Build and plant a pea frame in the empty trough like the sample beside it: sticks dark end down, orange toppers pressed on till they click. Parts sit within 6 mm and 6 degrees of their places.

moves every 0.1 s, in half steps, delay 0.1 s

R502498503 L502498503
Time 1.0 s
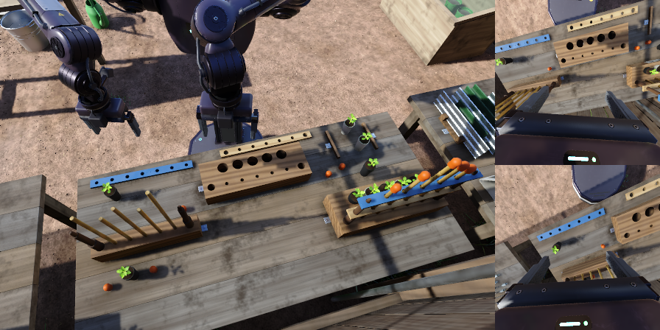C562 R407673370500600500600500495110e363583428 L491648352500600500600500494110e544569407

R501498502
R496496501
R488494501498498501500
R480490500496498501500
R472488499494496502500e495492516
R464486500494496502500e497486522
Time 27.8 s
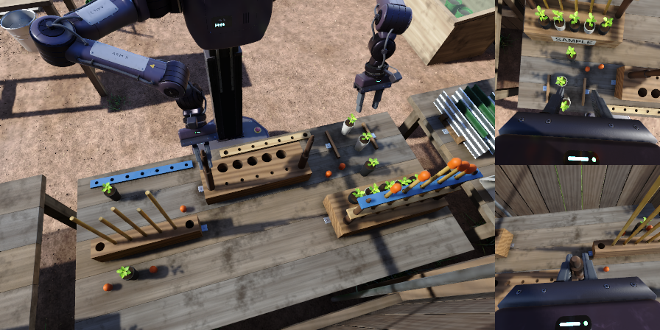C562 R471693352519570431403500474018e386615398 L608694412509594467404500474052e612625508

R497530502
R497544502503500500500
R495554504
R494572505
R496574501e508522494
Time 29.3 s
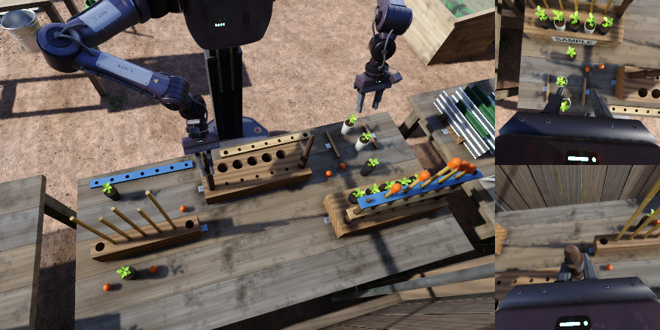C562 R471704351518571432403500474018e387619397 L608694412509594467404500474052e612625507

hold
R496500505
hold
hold
R496500501497500500500
R494502502
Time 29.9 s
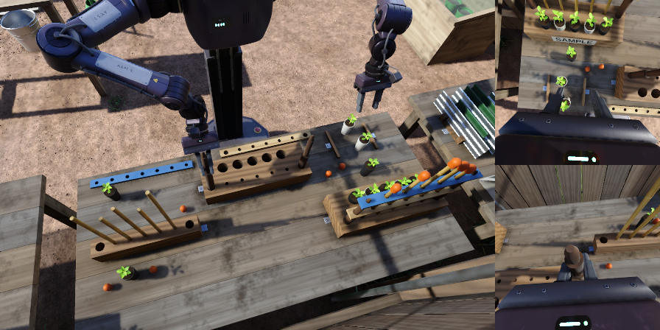C562 R471704352518572433403500474018e387619397 L608694412509594467404500474052e612625508

R495508504
R497510502
R498508501
hold
hold
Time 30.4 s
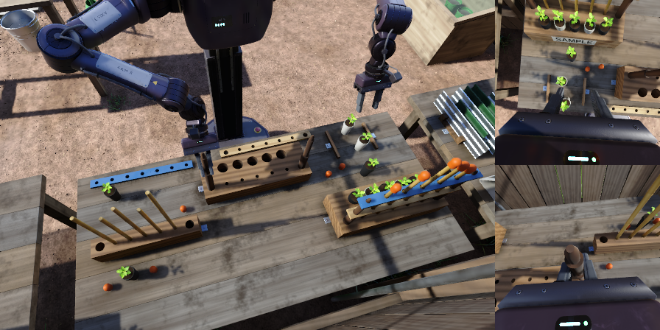C562 R470706352518571432403500474018e387620397 L608694412509594467404500474052e612625508

hold
hold
hold
R496500501
hold
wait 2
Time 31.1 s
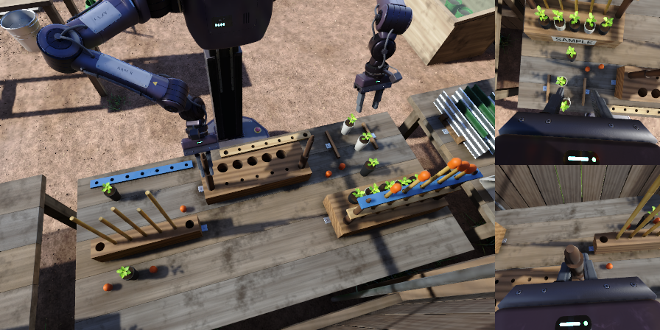C562 R470706352519571432403500474018e386620397 L608694412509594467404500474052e612625508

R496508501
R496520501
R496530501
R497536502
R497532502
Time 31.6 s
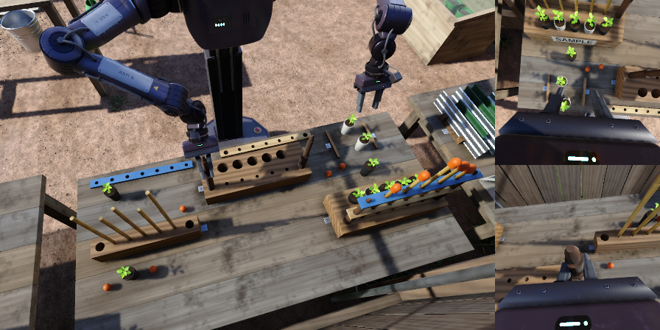C562 R470712352519571432403500474018e387622397 L608694412509594467404500474052e612625508

R498520501
R497508502
R497502502
hold
hold
R496500501500500500516
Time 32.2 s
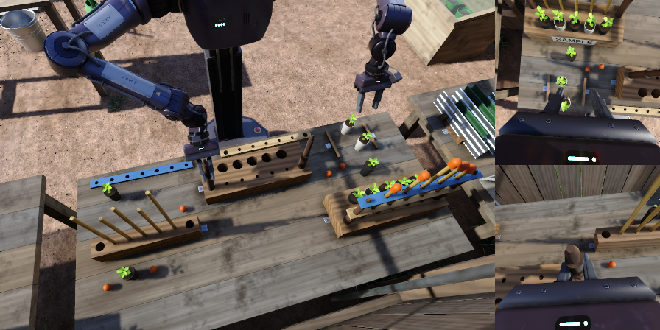C562 R470715352518571432403500474018e388623396 L608694412509594467404500474052e612625508

hold
hold
hold
hold
hold
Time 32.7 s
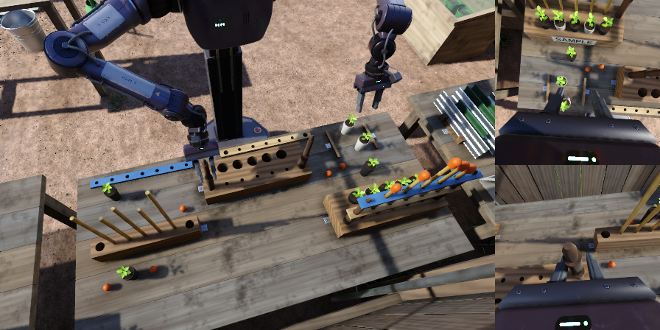C562 R470715352518571432403500474034e388623396 L608694412509594467404500474052e612625508

hold
hold
hold
R495486514 L484508502500496500500
R491470530 L467520503503488500500
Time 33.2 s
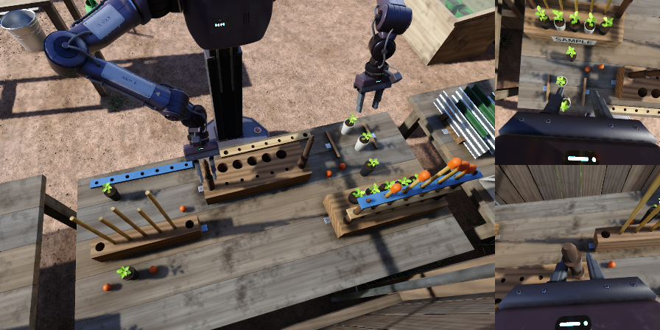C562 R470714353518571432403500474034e388623397 L607695412509594467404500472052e612625507

R482458545503500500500 L442534507504476502500
R468456550506500501518 L419546507507466502500
R442480540514500505500 L405550508508458504500
R414510526523500507500 L399550507509452505500
R395530511535500509500 L397550507509448505500
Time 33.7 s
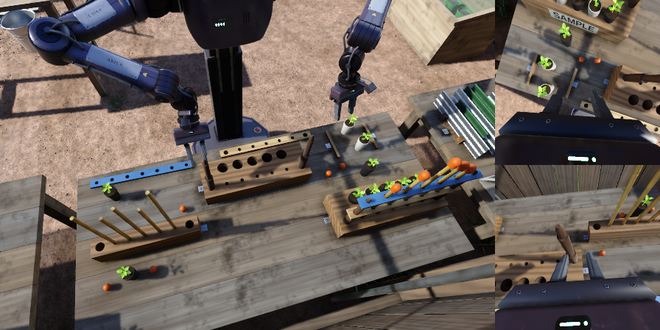C562 R457708363516578440403500474036e374621409 L586707414515596478418500442052e615616486

R387540504539500511500 L395548508509446508500
R393536499535500509500 L395546508507444509500
R410530502529500508500 L396546510506442511500
R436520502519500505500 L396548510505442514500
R461510502510500503500 L398552509505442514500
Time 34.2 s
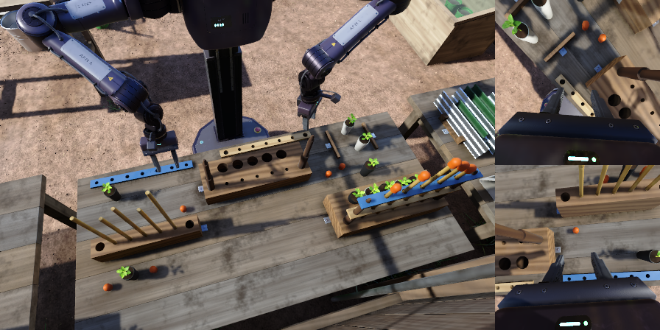C562 R432717363510593465404501474052e365622422 L557721415514599494459500409052e604618449

R482502503 L399554507503442513500
L401556506501444512500e446552433
L405564505501448512500e447554445
L415570505499454511500
L437572503497462510500
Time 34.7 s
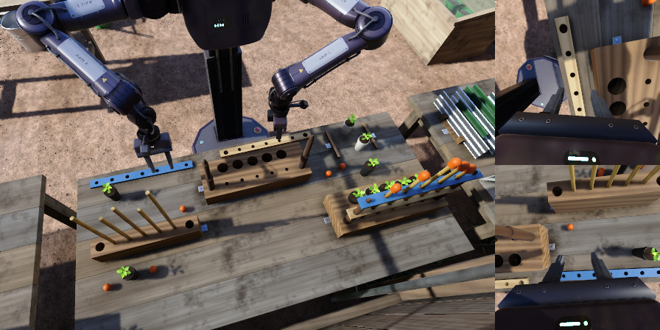C562 R429717363510594467404501474052e364622423 L530739416504600501509500400052e589633432

L457568503499470508500
R502498503 L480552503499478506500
L494532502498488504500
L501516502
hold
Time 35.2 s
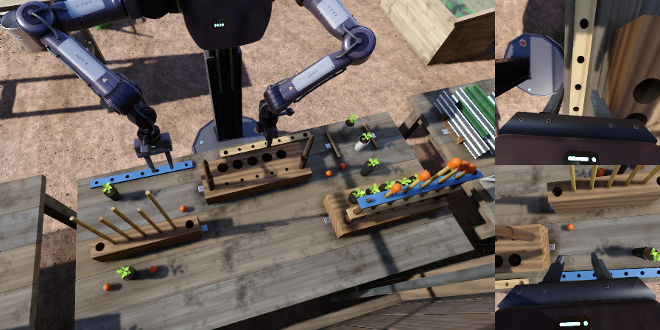C562 R429718363510594467404500474052e364622423 L523751416500600500526500403052e585643432

hold
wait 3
R505498504
L503498500
hold
hold
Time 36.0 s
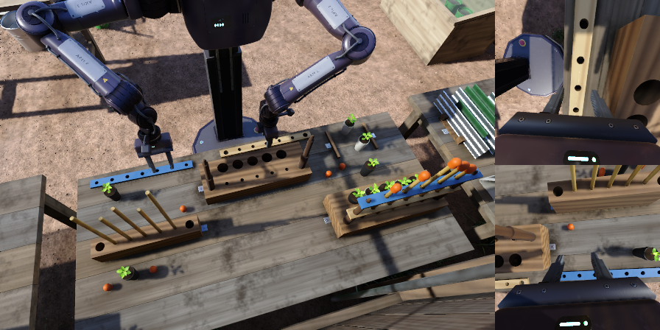C562 R430718363510594467404500474052e365622423 L524751416500600500526500403052e586643432

hold
L501516502
L501534502
L502536503
L501530502
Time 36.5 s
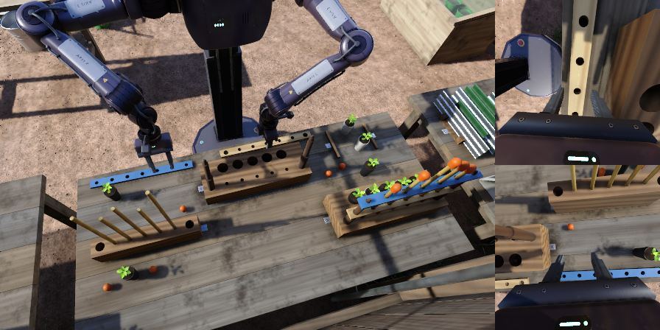C562 R430718363510594467404500474052e365622423 L524757416500600500526500403052e584646432

L501516502
hold
hold
L502500503499498498460
L501500502500498500460e495496494
L501498502500500500460
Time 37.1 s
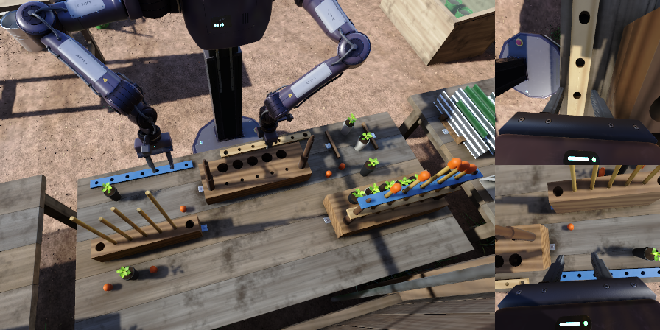C562 R430718363510594467404500474052e365622423 L524759416500600500526500404052e583647432

L501498502
hold
L501500502500500500461
hold
hold
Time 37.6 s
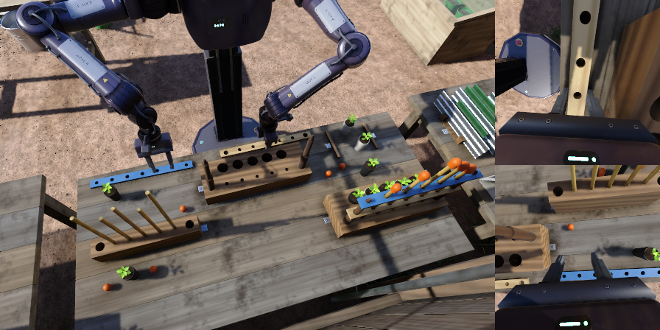C562 R430718363510594467404500474052e365622423 L524759416500600500526500404033e583647431

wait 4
L501480502
L500456500
L495426491498500501500
L492402481497500500500
L491390469496500498500e502436483
